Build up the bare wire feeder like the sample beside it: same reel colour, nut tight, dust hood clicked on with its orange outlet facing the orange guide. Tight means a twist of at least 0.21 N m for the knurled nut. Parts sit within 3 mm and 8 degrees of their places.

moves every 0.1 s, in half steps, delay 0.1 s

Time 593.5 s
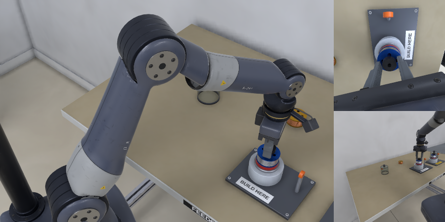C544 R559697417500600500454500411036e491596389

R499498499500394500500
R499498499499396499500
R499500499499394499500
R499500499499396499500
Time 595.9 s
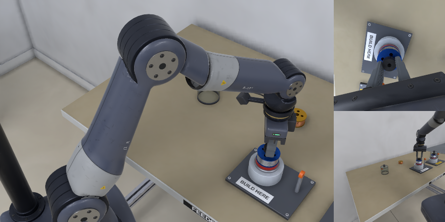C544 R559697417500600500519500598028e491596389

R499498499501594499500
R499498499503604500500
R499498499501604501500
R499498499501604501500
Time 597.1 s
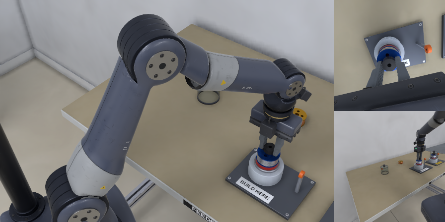C544 R559697417500600500576500435028e491596389

R499498499503604500500
R499498499503606500500
R499498499503606500500
R499498499503604500500
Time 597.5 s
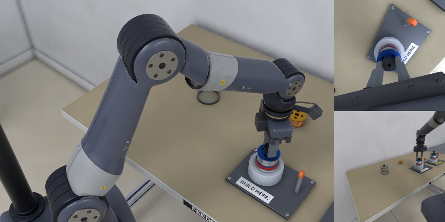C544 R559697417500600499497499400028e491596389

R499498499503606500500
R499498499503606500500
R499500499503608500500
R499500499503606500500
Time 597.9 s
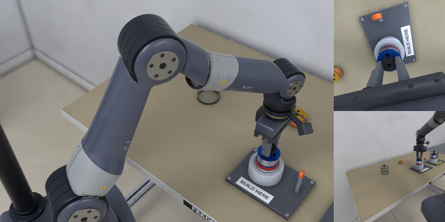C544 R559697417500600499428499431028e491596389

R499500499503604500500
R499500499501606499500
R499500499501606499500
R499500499501606499500
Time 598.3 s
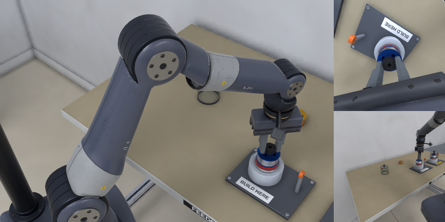C544 R559697417500600500400500502028e491596389

R499500499501604499500
R499500499501606499500
R499500499500582500500
R499500499500542500500
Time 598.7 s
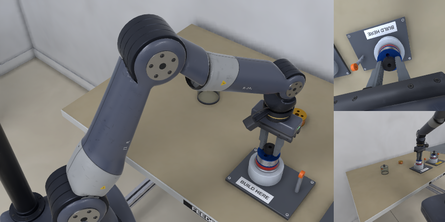C544 R559697417500600500431500572028e491596389

hold
hold
R499498499500498500510
R499498499500498500508
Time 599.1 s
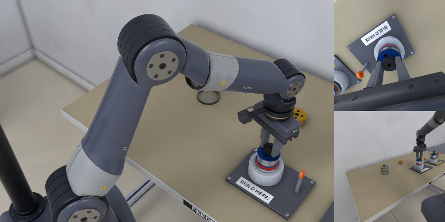C544 R559697417500600500446500584028e491596389

hold
hold
R499500499501494499500
R499500499500458500500
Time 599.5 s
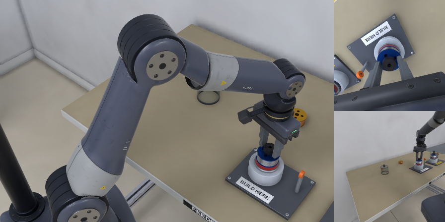C544 R559697417500600500445500583036e491596389

R499498499500418500500
R500498500500398500500
R499498499499394499500
R499500499499396499500
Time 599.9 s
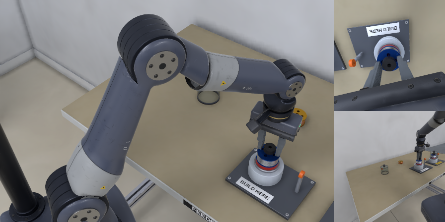C544 R559697417500600500411500546036e491596389

R499498499500396500500
R499498499500396500500
R499500499500396500500
R499500499499394499500
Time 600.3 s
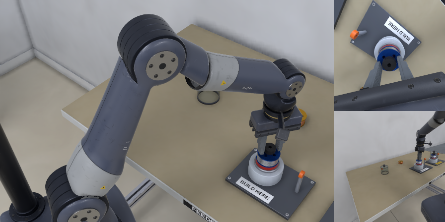C544 R559697417500600500405500470036e491596389

R499498499499394499500
R499498499500396500500
R499498499500398500500
R500500497500394500500
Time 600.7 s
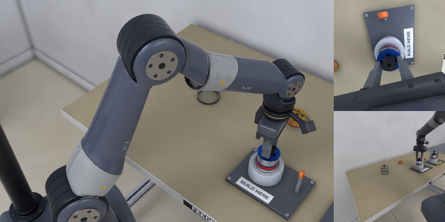C544 R559697417500600500454500411036e491596389

R499498499499396499500
R499498499499396499500
R499498499499396499500
R499500499500394500500
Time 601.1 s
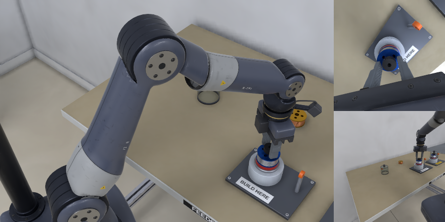C544 R559697417500600500530500405036e491596389

R499500499500394500500
R499500499499396499500
R499498499499396499500
R499498499499394499500
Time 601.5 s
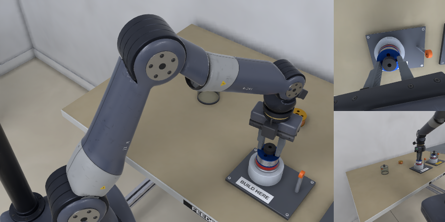C544 R559697417500600500588500453036e491596389

R499498499499394499500
R499498499500394500500
R500498500500396500500
R501500499499396499500
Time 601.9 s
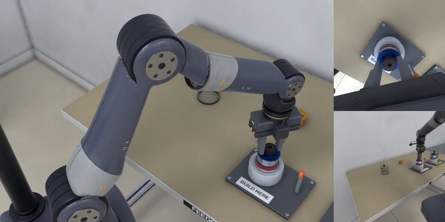C544 R559697417500600500595500531036e491596389

R499500499499396499500
R499500499499396499500
R499498499500402500500
R499498499500438500500
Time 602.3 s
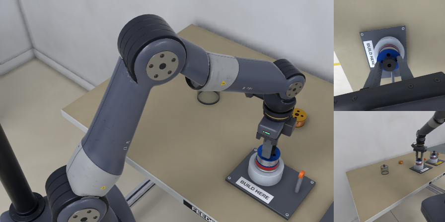C544 R559697417500600500546500589036e491596389

hold
hold
R499498499500500500485
hold
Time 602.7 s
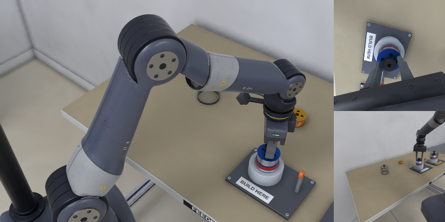C544 R559697417500600500520500598036e491596389

hold
hold
R499500499500508500500
R499500499500544500492
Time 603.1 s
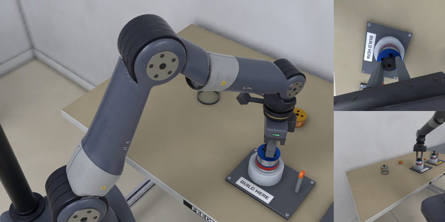C544 R559697417500600500520500598028e491596389

R499500499500582500500
R499500499500600500500
R499500499503606500500
R499500499503604500500
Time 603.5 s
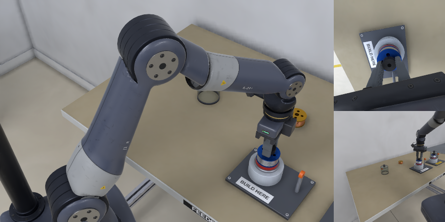C544 R559697417500600500566500575028e491596389

R499500499501604501500
R499500499501604501500
R499500499501606499500
R499500499501604501500
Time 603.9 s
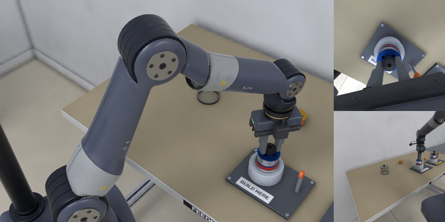C544 R559697417500600500600500507028e491596389

R499500499501606501500
R499500499503606500500
R499500499503606500500
R499500499501606501500
